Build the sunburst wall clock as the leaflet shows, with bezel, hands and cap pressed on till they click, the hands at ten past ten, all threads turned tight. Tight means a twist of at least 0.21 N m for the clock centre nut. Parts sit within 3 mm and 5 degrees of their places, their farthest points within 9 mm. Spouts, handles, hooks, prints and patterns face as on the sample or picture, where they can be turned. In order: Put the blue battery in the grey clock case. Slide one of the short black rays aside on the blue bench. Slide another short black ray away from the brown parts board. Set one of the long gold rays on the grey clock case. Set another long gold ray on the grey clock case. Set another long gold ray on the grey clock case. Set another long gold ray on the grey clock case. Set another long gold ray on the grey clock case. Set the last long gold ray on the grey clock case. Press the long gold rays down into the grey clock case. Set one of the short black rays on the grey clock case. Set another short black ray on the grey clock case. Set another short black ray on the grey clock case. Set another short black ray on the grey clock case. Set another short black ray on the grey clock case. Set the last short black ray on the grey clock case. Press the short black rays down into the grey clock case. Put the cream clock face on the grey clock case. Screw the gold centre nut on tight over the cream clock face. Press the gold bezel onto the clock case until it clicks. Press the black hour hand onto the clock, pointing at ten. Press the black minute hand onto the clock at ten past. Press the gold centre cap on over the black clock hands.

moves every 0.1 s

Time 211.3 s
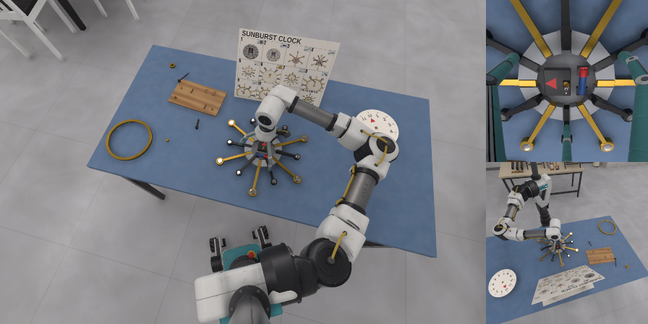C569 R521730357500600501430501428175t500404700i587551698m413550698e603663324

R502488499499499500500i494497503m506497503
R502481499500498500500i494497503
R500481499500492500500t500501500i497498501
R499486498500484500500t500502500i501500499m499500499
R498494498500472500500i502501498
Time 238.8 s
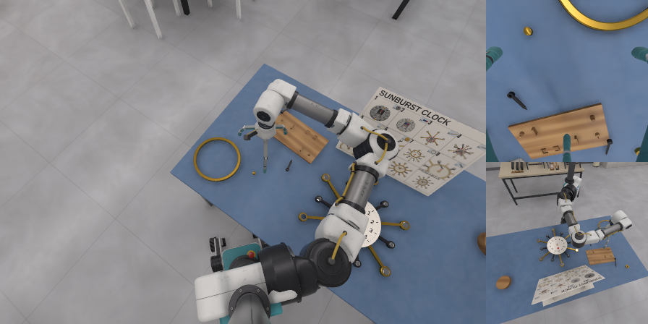C569 R520724356502600500498500600175t500384686i600558686m400558686e596660327

B550532541
B544528537
B537524532
B530520525
B523515518
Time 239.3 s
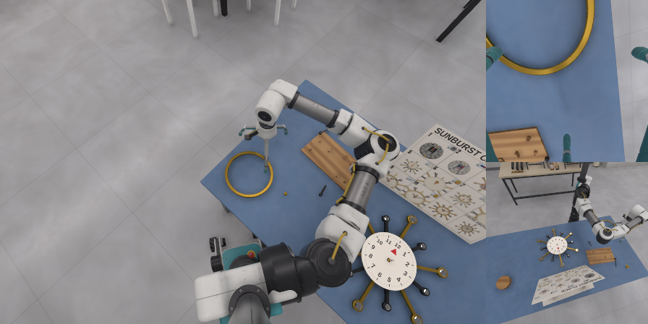C569 R522724356502600500498500600175t500384686i600558686m400558686e602661323

B514509512
B506504506
hold
hold
hold
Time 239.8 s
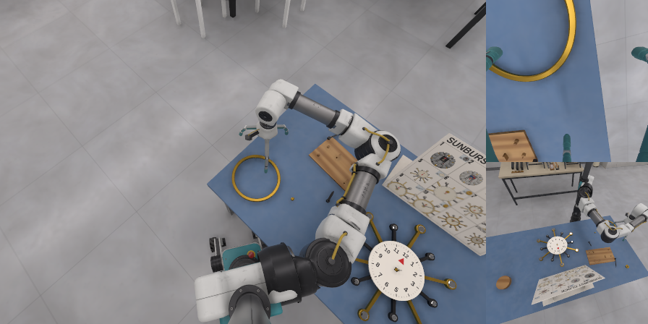C569 R522724356502600500498500600175t500384686i600558686m400558686e602661323

hold
hold
R502498501500501500500t500502502i499499502m502499502
R508499504500502500500t500507506i494496506m507496506
R518499510500504500500t500512509i490494509m510494509
